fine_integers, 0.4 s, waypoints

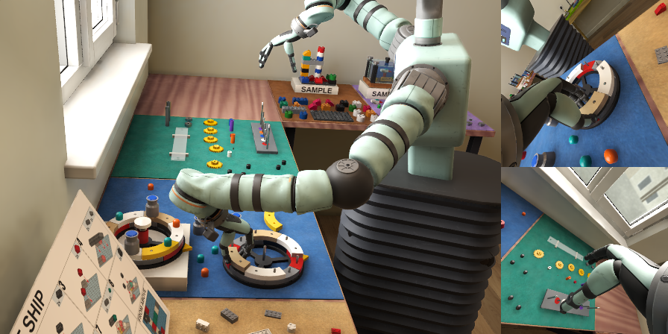R 447 -107 1056, 0 0 -100, 100 0 0, 81, tips 13 -10 103, 18 89 104, 3 90 105. L 379 486 792, 0 -2 -100, 69 73 -2, 21, tips 13 -23 104, 18 -56 105, 3 -57 105. Base. Camera 162 1348 1428, 21 -88 -43, -96 -26 8
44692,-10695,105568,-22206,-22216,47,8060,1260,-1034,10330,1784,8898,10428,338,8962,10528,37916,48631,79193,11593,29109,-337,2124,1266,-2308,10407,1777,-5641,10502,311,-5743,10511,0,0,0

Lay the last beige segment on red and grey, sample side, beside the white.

44668,-10696,105581,-22198,-22208,31,8060,1258,-1031,10331,1784,8896,10429,337,8961,10529,37894,48663,78803,11600,29107,-322,633,1435,-3804,9957,1736,-4607,10195,326,-5168,10323,-3,2,-2
